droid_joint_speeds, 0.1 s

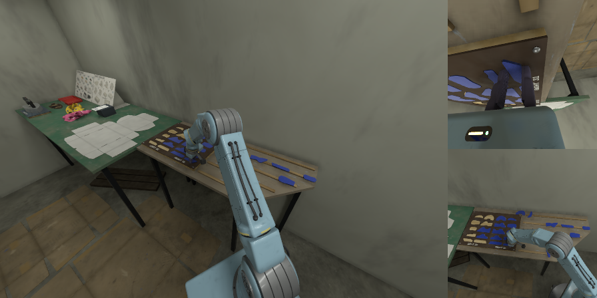R joints 4 43 8 88 -9 42 -45, 675 35 34, 22 12 -97, -55 83 -2, 24. Torso joints 420. Head -26 38. Camera 18 147 620, 71 -35 -62, -44 -90 0

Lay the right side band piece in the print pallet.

[0.00, 0.00, 0.00, 0.00, 0.00, 0.00, 0.00, 0.46, 0.000, 0.00, 0.00]
